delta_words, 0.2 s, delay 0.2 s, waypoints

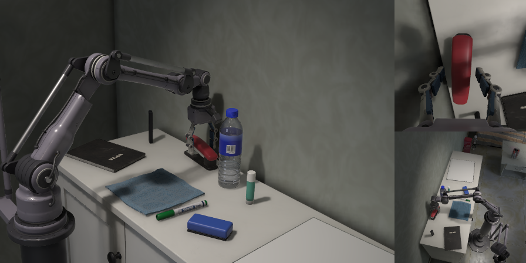R 32 715 1682, 4 100 4, -85 6 -53, 70. Camera 766, 1 37 93, 100 -2 0

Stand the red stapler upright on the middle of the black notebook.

R right 0 close 40
